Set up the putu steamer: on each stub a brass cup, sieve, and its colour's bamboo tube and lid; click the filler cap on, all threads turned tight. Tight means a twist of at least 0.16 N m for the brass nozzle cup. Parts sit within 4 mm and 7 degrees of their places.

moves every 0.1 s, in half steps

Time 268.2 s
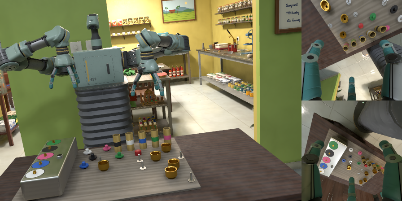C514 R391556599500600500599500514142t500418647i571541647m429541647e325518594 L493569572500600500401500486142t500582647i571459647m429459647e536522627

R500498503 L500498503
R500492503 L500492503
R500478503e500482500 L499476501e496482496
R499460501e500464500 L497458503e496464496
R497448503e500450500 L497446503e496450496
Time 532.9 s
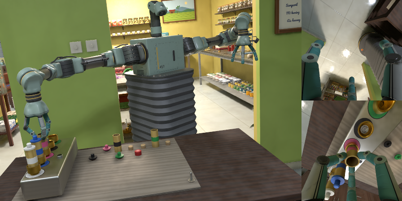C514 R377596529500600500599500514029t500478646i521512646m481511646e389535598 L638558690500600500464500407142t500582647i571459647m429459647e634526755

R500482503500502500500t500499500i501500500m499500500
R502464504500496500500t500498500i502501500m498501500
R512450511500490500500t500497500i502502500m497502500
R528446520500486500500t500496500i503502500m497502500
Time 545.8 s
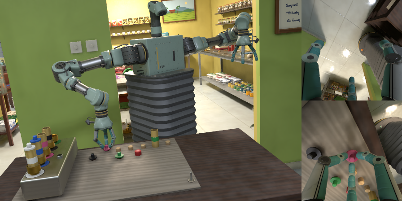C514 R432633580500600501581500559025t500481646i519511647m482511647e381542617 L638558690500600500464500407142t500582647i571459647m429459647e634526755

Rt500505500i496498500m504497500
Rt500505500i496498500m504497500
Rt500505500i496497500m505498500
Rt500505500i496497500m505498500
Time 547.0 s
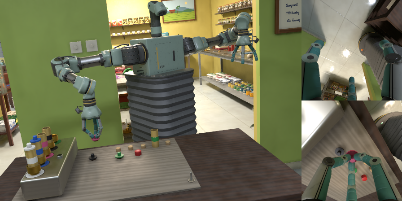C514 R420614569500600501590499544010t500489646i513507646m488507646e379535622 L638558690500600500464500407142t500582647i571459647m429459647e634526755

R421420426500526500500e500486497
R419422425499526501500
R419422425499526501500
R417424425499526501500
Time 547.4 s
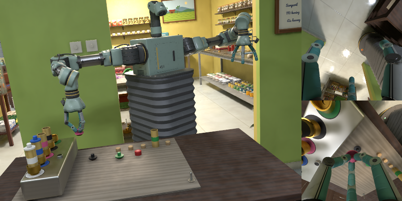C514 R405600556500600501596500528010t500489646i513507646m488507646e379532621 L638558690500600500464500407142t500582647i571459647m429459647e634526755

R417424425500524500500
R417426425500524500500
R417428425499526501500e521484445
R417432425499526501500e526490437
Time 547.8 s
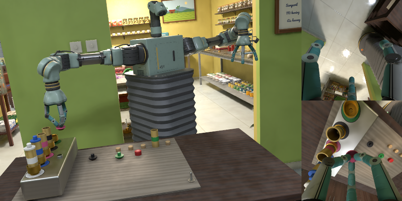C514 R391587542501600501599499513010t500489646i513507646m488507646e382528613 L638558690500600500464500407142t500582647i571459647m429459647e634526755

R418440427499526501500
R427458435499526501500
R440478447499526501500
R461502466499520501500
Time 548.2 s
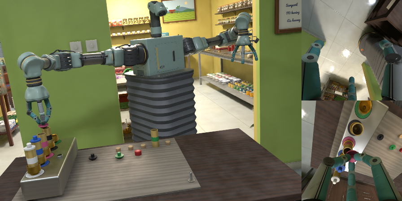C514 R378581530501600500600499498010t500489646i513507646m488507646e387527601 L638558690500600500464500407142t500582647i571459647m429459647e634526755

R480516484499514501500
R491514497
hold
hold
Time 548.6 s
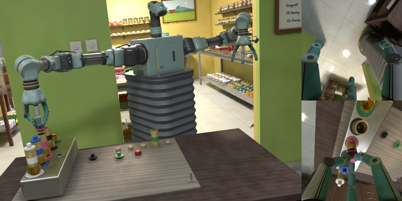C514 R377583529500600500600500493010t500489646i513507646m488507646e389528598 L638558690500600500464500407142t500582647i571459647m429459647e634526755

R500498503
hold
hold
R500506503
R500514503
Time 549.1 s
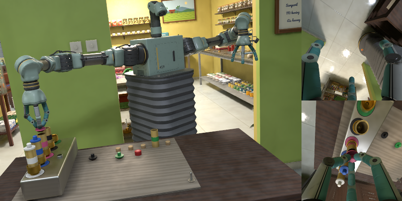C514 R377584529500600500600500493010t500489646i513507646m488507646e389528598 L638558690500600500464500407142t500582647i571459647m429459647e634526755

R499520504t500509496i488492493m514494493
R500520503
R500518503
R500514503
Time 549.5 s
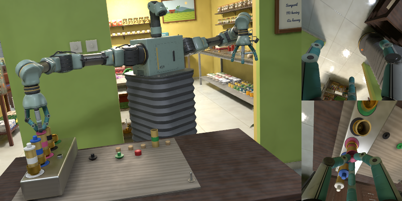C514 R377588529500600500600500493010t500489646i513507646m488507646e389528599 L638558690500600500464500407142t500582647i571459647m429459647e634526755

hold
hold
hold
R499498501500504500500t500507497i490495495m509495495
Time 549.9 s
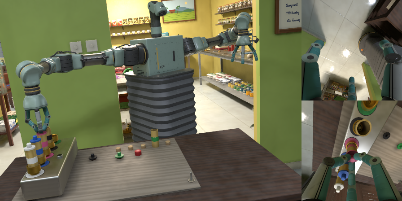C514 R377589529500600500600500493010t500489646i513506646m488507646e389529599 L638558690500600500464500407142t500582647i571459647m429459647e634526755

R499496501500506500500t500502499i497499499m503498499
R499480501500502500500t500499500i501500500m499500500
R502464504500496500500t500498500i502501500m498501500
R513454512500488500500t500497500i503502500m497502500
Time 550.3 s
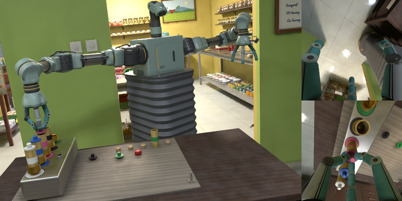C514 R377586529500600500600500493015t500486647i515507647m486508647e389528598 L638558690500600500464500407142t500582647i571459647m429459647e634526755

R531458523500484500500t500495500i503502500m496502500
R554484539500480500500t500487500i510506500m490506500e477498539
R576514554500478500500t500488500i507505500e472508551
R591540563500476500500
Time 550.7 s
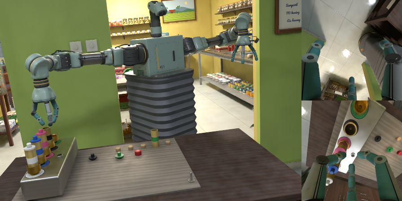C514 R387584536500600500600500505035t500474647i523512646m478513647e385527605 L638558690500600500464500407142t500582647i571459647m429459647e634526755

R596556567501474499500i502502500
R596564567501474499500
R594570566501474499500
R590576562501474499500e491520522
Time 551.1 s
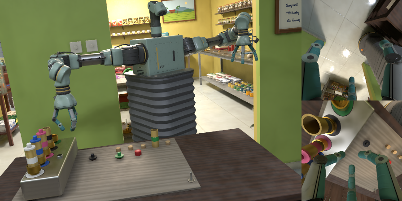C514 R404596547499600500598501521039t500473647i524514647m476514647e382529613 L638558690500600500464500407142t500582647i571459647m429459647e634526755

R584582556500474497500e496524510 Le501504496
R573592551500476497500e500524500 Le501502499
R562596544499476499500e504520490 Le501496499
R545596534500474500500
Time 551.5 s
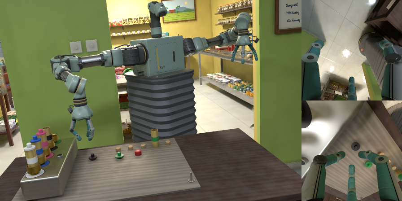C514 R415611555500600500594500534039t500473647i524514647m476514647e381533614 L638558690500600500464500407142t500582647i571459647m429459647e634526755

R529586522500474500500
R515566511501480499500
R504546507500486497500
R500524503
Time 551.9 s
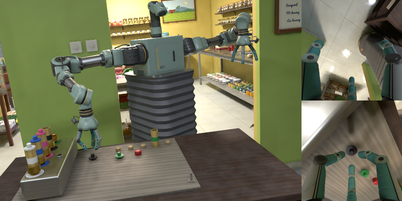C514 R419625557500600501588499547039t500473647i524514647m476514647e383535609 L638558690500600500464500407142t500582647i571459647m429459647e634526755

hold
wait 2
R499498501
R499500501t500504500i496498500m504498500
R497510500t500505500
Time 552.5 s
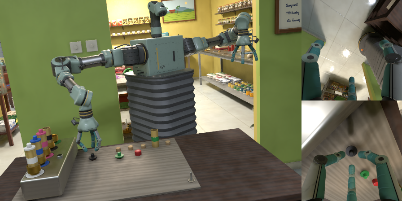C514 R419626557501600500588499547037t500473647i523513647m477513647e383535609 L638558690500600500464500407142t500582647i571459647m429459647e634526755

R497520500t500505500i496498500m504497500
R497528500t500505500i496498500m504497500
R500532500t500505500i496498500m504497500
R500528500t500505500i496498500m505498500
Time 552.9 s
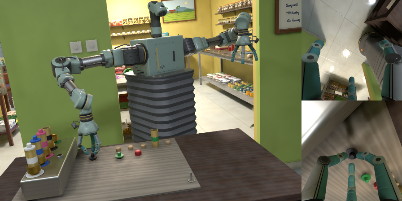C514 R419630557501600501588499547025t500480647i518511647m482510647e384535607 L638558690500600500464500407142t500582647i571459647m429459647e634526755

R499520501t500505500i496497500m505498500
Rt500505500i496497500m505498500
Rt500505500i496497500m505497500
R500498503t500505500i495498500m505497500
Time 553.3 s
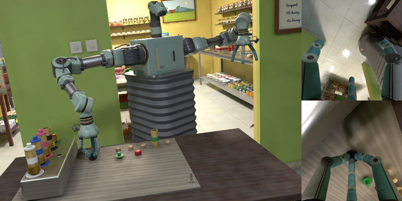C514 R419633557501600500588499547014t500486647i514508647m487508647e385536606 L638558690500600500464500407142t500582647i571459647m429459647e634526755

Rt500501500i499500500m503498500
Rt500504498i494497497m505497497
R500496503t500508495i489494493m510494493
R499482501500502500500t500511494i486492492m514492491
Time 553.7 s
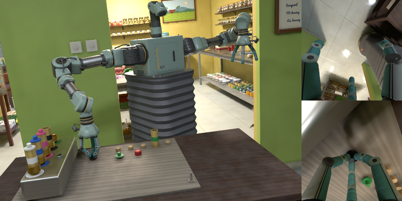C514 R419633557501600500588499547011t500487647i513507647m488507647e385536606 L638558690500600500464500407142t500582647i571459647m429459647e634526755

R499460501499506501500e492500517
R494430500499512501500e487498529
R487406499500516500500e483494539
R477388498500520500500e482490543
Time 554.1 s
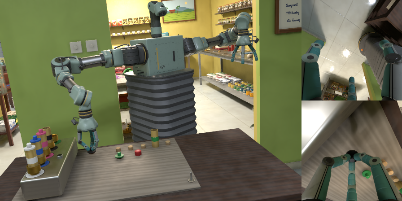C514 R418623557500600500591500542010t500488646i512507646m489507646e383535611 L638558690500600500464500407142t500582647i571459647m429459647e634526755

R466382496500520500500
R452384493500520500500
R437390491500520500500
R425398487500520500500
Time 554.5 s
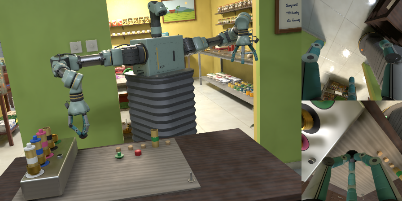C514 R412605556500600500595500532010t500488646i512507646m489507646e380531618 L638558690500600500464500407142t500582647i571459647m429459647e634526755

R413406485501520501500
R405416482501522501500e498476511
R399424482500522500500e500476503
R397434481500520500500e501482499
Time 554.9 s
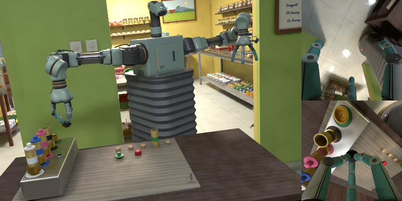C514 R394587552500600500598500517010t500488646i512507646m489507646e379527621 L638558690500600500464500407142t500582647i571459647m429459647e634526755

R397444481500520500500e504478493
R409464483500520500500
R425486487500520500500
R452508493499516501500
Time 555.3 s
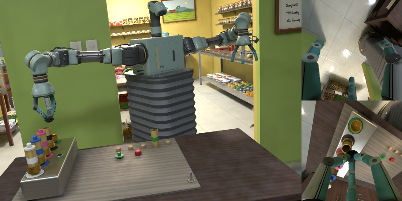C514 R379581549501600501600499507010t500488646i512507646m489507646e380523619 L638558690500600500464500407142t500582647i571459647m429459647e634526755

R476518497499510501500
R493516502
hold
hold
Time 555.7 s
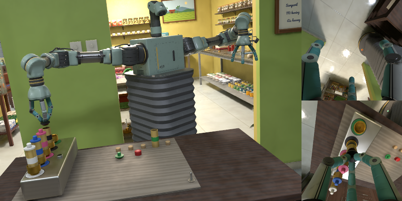C514 R375583548501600500600499501010t500488646i512507646m489507646e380525618 L638558690500600500464500407142t500582647i571459647m429459647e634526755

hold
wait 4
R500496506
hold
hold
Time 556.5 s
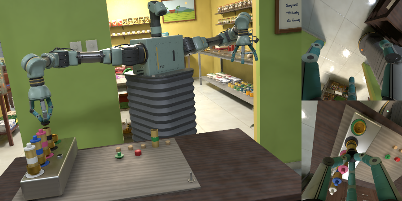C514 R375583549500600500600500501010t500488646i512507646m489507646e380524619 L638558690500600500464500407142t500582647i571459647m429459647e634526755

hold
hold
R499506499
R497514497
R497522500i488492492
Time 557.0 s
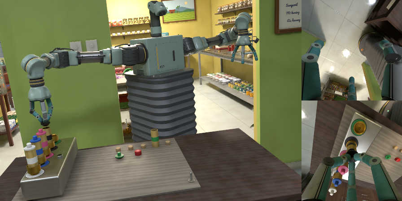C514 R375585548500600500600500501010t500488646i512507646m489507646e380525618 L638558690500600500464500407142t500582647i571459647m429459647e634526755

R497522500
R499520501
R499514501
R500508503
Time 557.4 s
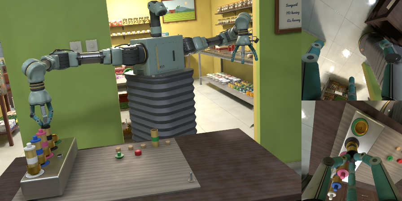C514 R374589548500600500600500501010t500488646i513507646m489507646e380526618 L638558690500600500464500407142t500582647i571459647m429459647e634526755

hold
hold
hold
R500498503500504500500t500505498i494496497m507496497
